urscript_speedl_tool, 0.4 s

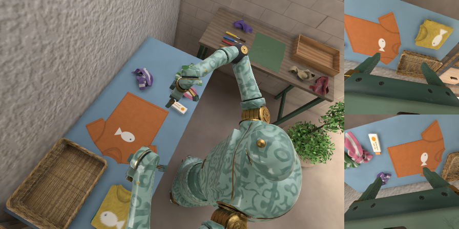R 93 749 458, -23 97 10, -42 0 -91, 110. L -67 745 113, -23 97 11, -42 0 -91, 110. Base. Camera 1148, 11 90 43, 99 -12 0

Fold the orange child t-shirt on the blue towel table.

speedl(in_tool([0.021, 0.001, 0.091, 0.00, 0.01, 0.00]), a=5) # right
rq_move(0) # right
speedl(in_tool([0.020, 0.002, 0.091, 0.00, 0.00, 0.00]), a=5) # left
rq_move(0) # left
set_base([0.000, 0.000, 0.000])
